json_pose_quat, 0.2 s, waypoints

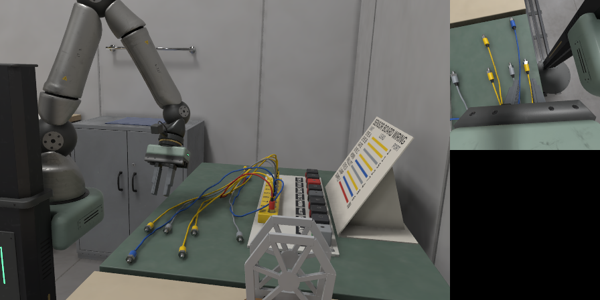R 59 -289 88, -49 5 -87, 10 100 0, 24. Base. Camera -896 -620 413, 97 16 -21, 17 -98 3
{"arm": {"position": [0.059, -0.289, 0.088], "rotation": [0.253, -0.047, -0.966, -0.013], "gripper": 0.024}, "base": [0.000, 0.000, 0.000]}

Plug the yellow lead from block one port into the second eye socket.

{"arm": {"position": [0.043, -0.280, 0.074], "rotation": [0.274, -0.001, -0.962, -0.001]}}
